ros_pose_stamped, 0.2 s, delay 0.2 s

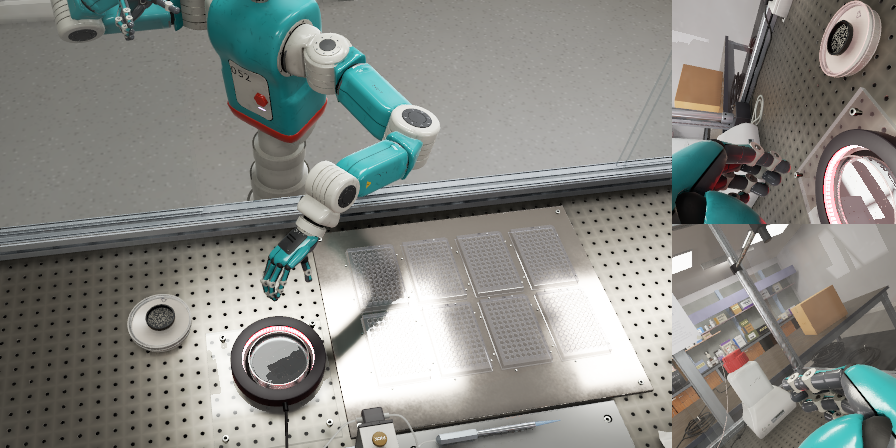R 290 -6 369, 25 97 -4, 97 -25 5, 63, tips 10 -8 81, 14 69 82, 3 70 83, -8 70 80, -19 69 68. L 418 340 124, 23 28 -93, -90 44 -9, 53, tips 10 1 82, 14 -62 83, 3 -62 83, -8 -63 80, -18 -63 71. Camera 915 719 1024, -54 -33 -77, -57 82 5
right_pose: {position: {x: 0.2900, y: -0.0063, z: 0.3695}, orientation: {x: -0.560, y: -0.456, z: -0.559, w: 0.407}}
right_gripper: {position: 0.0634}
right_thumb: {thumb_x: 0.0098, thumb_y: -0.0076, thumb_z: 0.0813}
right_index: {index_x: 0.0139, index_y: 0.0694, index_z: 0.0821}
right_middle: {middle_x: 0.0026, middle_y: 0.0698, middle_z: 0.0827}
right_ring: {ring_x: -0.0083, ring_y: 0.0701, ring_z: 0.0803}
right_little: {little_x: -0.0186, little_y: 0.0686, little_z: 0.0676}
left_pose: {position: {x: 0.4178, y: 0.3403, z: 0.1235}, orientation: {x: -0.527, y: 0.829, z: 0.059, w: 0.175}}
left_gripper: {position: 0.0534}
left_thumb: {thumb_x: 0.0097, thumb_y: 0.0009, thumb_z: 0.0823}
left_index: {index_x: 0.0138, index_y: -0.0623, index_z: 0.0827}
left_middle: {middle_x: 0.0028, middle_y: -0.0623, middle_z: 0.0826}
left_ring: {ring_x: -0.0084, ring_y: -0.0627, ring_z: 0.0800}
left_little: {little_x: -0.0183, little_y: -0.0630, little_z: 0.0705}

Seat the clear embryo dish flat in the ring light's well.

finished: true
